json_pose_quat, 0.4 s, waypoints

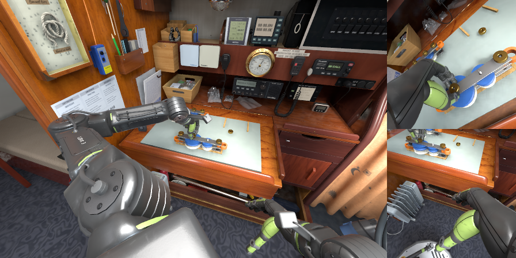R 281 141 64, -42 30 -86, 73 67 -12, 96, tips 15 -12 123, 21 106 124, 4 106 125, -13 107 122, -28 104 102. L 331 536 69, 1 1 -100, -78 -62 -1, 15, tips 15 -32 124, 23 -63 125, 5 -60 125, -10 -43 56, -22 -42 51. Base. Head 59 38. Camera 63 77 527, 40 67 -62, 86 -51 0
{"right": {"position": [0.281, 0.141, 0.064], "rotation": [0.262, -0.402, -0.876, -0.051], "gripper": 0.096, "thumb": [0.015, -0.012, 0.123], "index": [0.021, 0.106, 0.124], "middle": [0.004, 0.106, 0.125], "ring": [-0.013, 0.107, 0.122], "little": [-0.028, 0.104, 0.102]}, "left": {"position": [0.331, 0.536, 0.069], "rotation": [0.005, -0.901, 0.434, -0.002], "gripper": 0.015, "thumb": [0.015, -0.032, 0.124], "index": [0.023, -0.063, 0.125], "middle": [0.005, -0.060, 0.125], "ring": [-0.010, -0.043, 0.056], "little": [-0.022, -0.042, 0.051]}, "base": [0.000, 0.000, 0.000], "head": [1.037, 0.672]}

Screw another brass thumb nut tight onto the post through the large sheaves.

{"right": {"rotation": [0.263, -0.402, -0.875, -0.051]}, "left": {"rotation": [0.004, -0.897, 0.442, -0.003], "gripper": 0.019, "thumb": [0.015, -0.028, 0.124], "index": [0.023, -0.066, 0.125], "middle": [0.006, -0.063, 0.124], "ring": [-0.011, -0.043, 0.056], "little": [-0.021, -0.041, 0.052]}}
